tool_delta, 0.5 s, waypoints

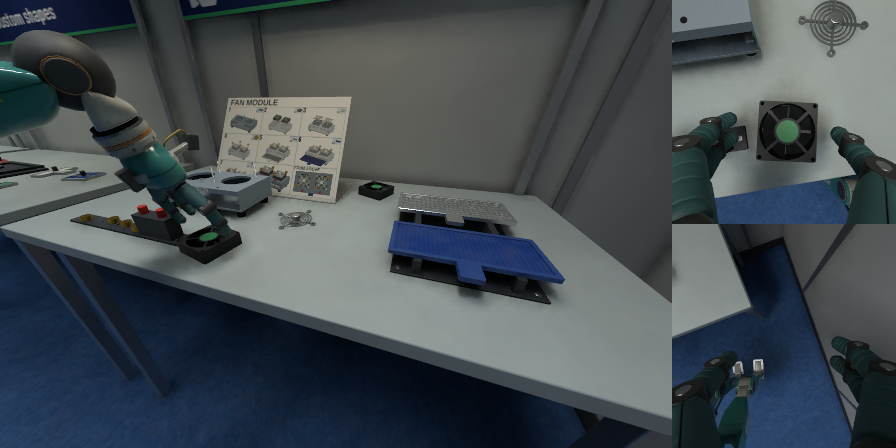R 420 52 -62, 20 96 17, 80 -7 -59, 103, tips 0 -61 146, 12 60 146, -12 60 146. L -246 188 367, 18 93 33, 87 1 -50, 104, tips 0 61 146, 12 -59 147, -12 -59 147. Base. Head 34 28. Camera 246, 0 47 88, 100 0 0

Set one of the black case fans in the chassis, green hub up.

R500500500500500500501t500500500i500501501m500501501 L490506518500500500490t500497500i500502500m500502500
